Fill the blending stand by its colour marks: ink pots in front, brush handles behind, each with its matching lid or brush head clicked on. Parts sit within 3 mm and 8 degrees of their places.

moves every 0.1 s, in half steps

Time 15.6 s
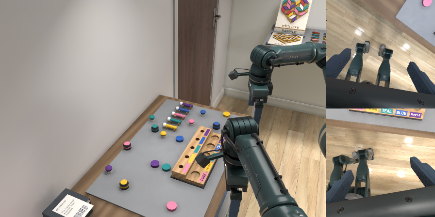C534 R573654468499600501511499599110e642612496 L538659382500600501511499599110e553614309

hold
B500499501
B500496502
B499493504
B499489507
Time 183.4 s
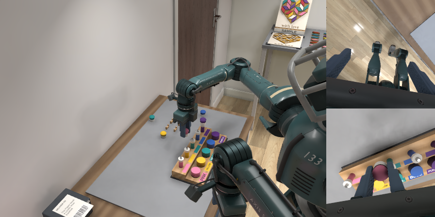C534 R516697495499600501559499581025e576646540 L530659362499600500488499599110e566621298

R479468405
R479482402
R479496405
R485522430
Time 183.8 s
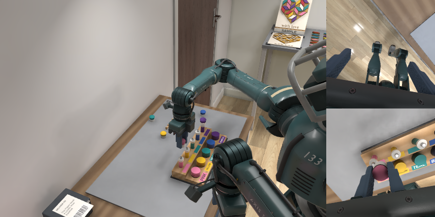C534 R511692474499600501559499581025e558643532 L530659362499600501488499599110e566621298

R492542458
R496532483
R498510496
R500500500
hold
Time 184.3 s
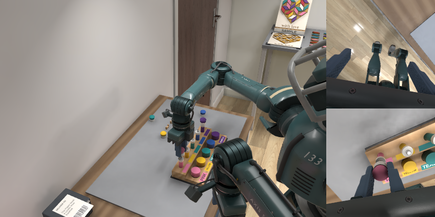C534 R510698468499600501559500581025e554645529 L530659362499600501488499599110e566621298

R500502500
R500512500
R500522500
R500526500
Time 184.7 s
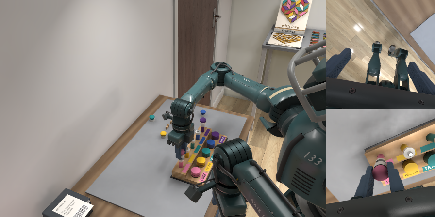C534 R510702468499600501559500581025e554646529 L530659362499600501488499599110e566621298

R501524501
R501520501
R501524501e503502503
R502528504e503502503
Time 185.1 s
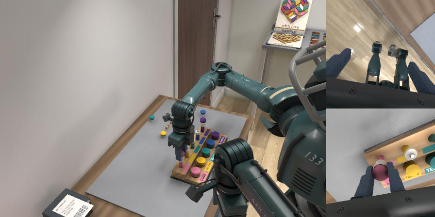C534 R510703468498600501559501581025e554646529 L530658362499600501488499599110e566620298

R502528504e501504501
R503530503
hold
R503528503
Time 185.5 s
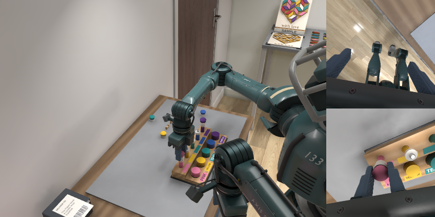C534 R510703468497600501559501581026e554646529 L530659362499600501488499599110e566621298

hold
R503524503
R501514501
R501502501500500497513
R501498501
R500498500
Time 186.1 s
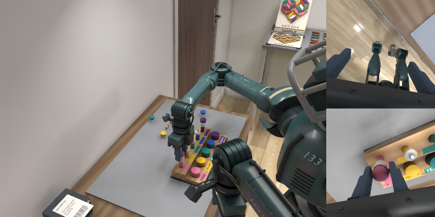C534 R510703468499600501559500581037e554646529 L530659362499600501488499599110e566621298

hold
hold
hold
R500468500
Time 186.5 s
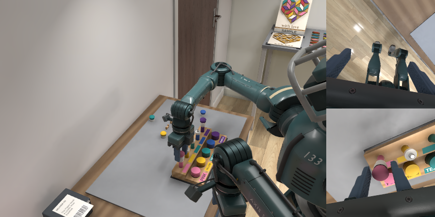C534 R510703468499600501559500581039e554646529 L530658362499600501488499599110e566621298

R500442500
R500458500
hold
hold
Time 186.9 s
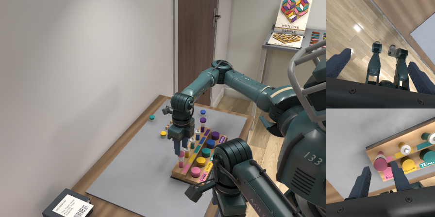C534 R510695468499600500559500581039e554644529 L530659362499600501488499599110e566621298

R500500500501500499474
R500500500
hold
hold
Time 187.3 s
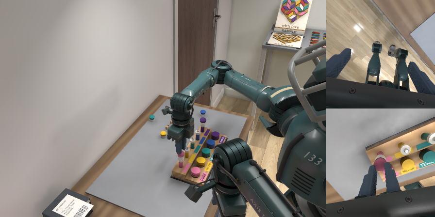C534 R510695468499600501559500581013e554643529 L530659362499600501488499599110e566621298

hold
hold
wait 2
R500512500
R500522500
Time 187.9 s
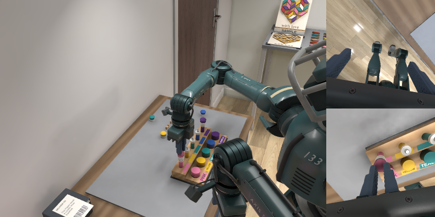C534 R510697468499600501559500581013e554644529 L530659362499600501488499599110e566621298

R501526501
R503532503500500500500
R504540504
R503548506
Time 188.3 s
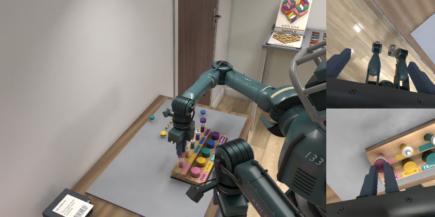C534 R510698468497600501559501581013e554645529 L530658362499600501488499599110e566620298

R503542506
hold
hold
R503512503
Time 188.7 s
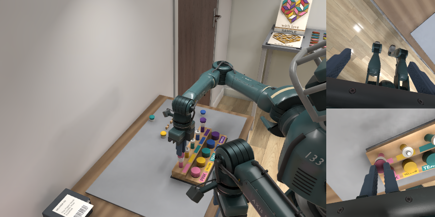C534 R510698468497600501559501581013e555645529 L530659362499600501488499599110e566621298

R499486507
R486482536
R478486569500500500528
R473506589
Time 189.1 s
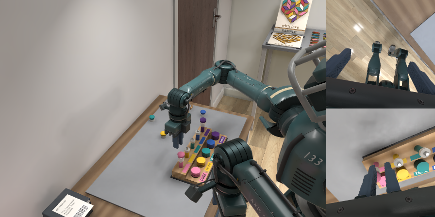C534 R506696479499600501559500581021e558645532 L530658362499600501488499599110e566621298

R470522595e541502524
R472528596
R473528595
R473532595
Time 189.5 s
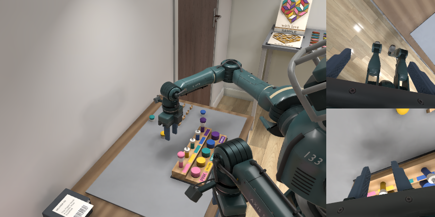C534 R500702500500600501559499581041e566646536 L530658362499600501488499599110e566620298

R472532593
R472532593
R473532592
R477534576
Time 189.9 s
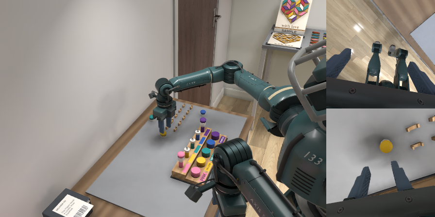C534 R495709521500600501559499581041e568648537 L530658362499600501488499599110e566620298

R483532557
R491520530
R498506509
R499500499
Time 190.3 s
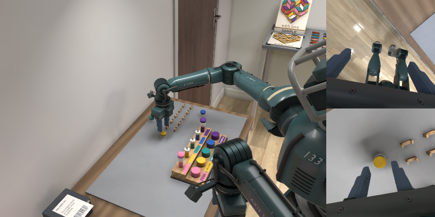C534 R493713527500600501559499581041e567649537 L530659362499600501488499599110e566620298

hold
hold
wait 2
R500500497
hold
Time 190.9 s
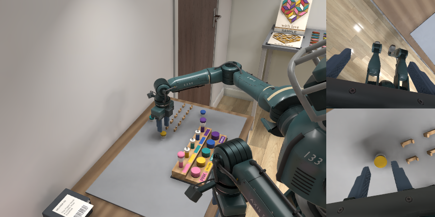C534 R493713526500600501559499581041e567649537 L530659362499600501488499599110e566620298

hold
hold
R500520500
R500538500
R500542500
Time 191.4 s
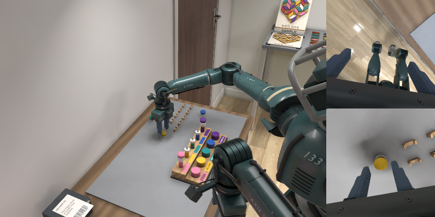C534 R493716526500600501559499581041e567650537 L530659362499600501488499599110e566620298

R500538500500498500500
R500532500
R500524500
R500512500
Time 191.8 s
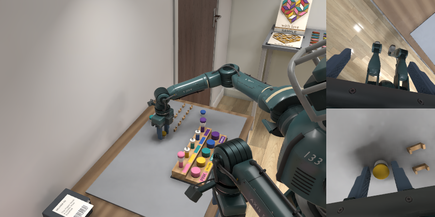C534 R493724526500600501558499581041e566652536 L530659362499600501488499599110e566620298

hold
R500500500
R500500500500500500460
hold
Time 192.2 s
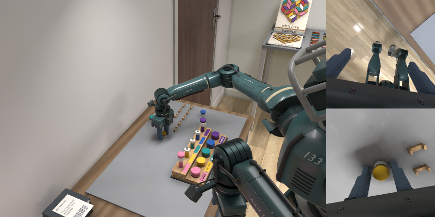C534 R493724526500600501558499581035e566652536 L530659362499600501488499599110e566620298

R500502500
hold
hold
hold
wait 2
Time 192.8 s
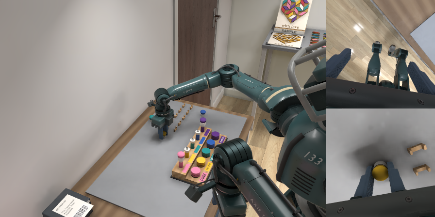C534 R493724526500600501558499581026e566652536 L530659362499600501488499599110e566620298

R507476490e506484505
R513452477e515480508
R526440454
R538444432
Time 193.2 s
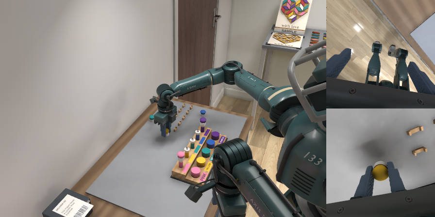C534 R497714518500600502558499581026e569649537 L530659362499600501488499599110e566621298

R542448422
R543450420
R544450419
R546452417
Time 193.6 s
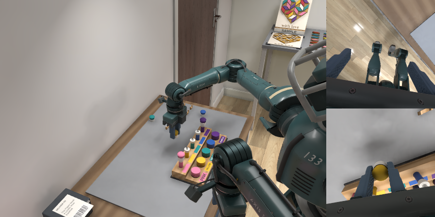C534 R505704503499600502558499581026e572647539 L530659362499600501488499599110e566621298

R546456417
R544464419
R538486429
R529504448
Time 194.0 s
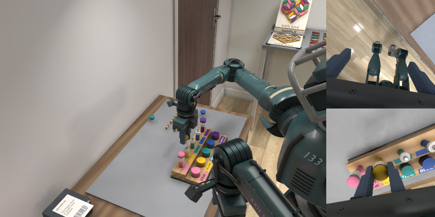C534 R515698484499600502558499581026e569646538 L530659362499600501488499599110e566621298

R516508471
hold
hold
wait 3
R499502501
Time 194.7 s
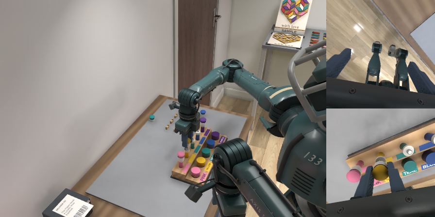C534 R517698481499600501558500581026e568646537 L530659362499600501488499599110e566621298

hold
hold
hold
R501510501
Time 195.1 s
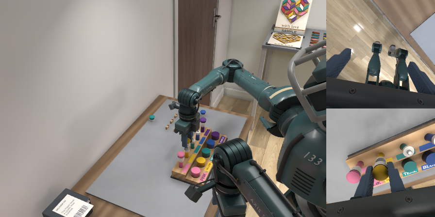C534 R516699482499600501558500581026e568646537 L530659362499600501488499599110e566621298

R501520501
R500526500
R500526500
R501520501
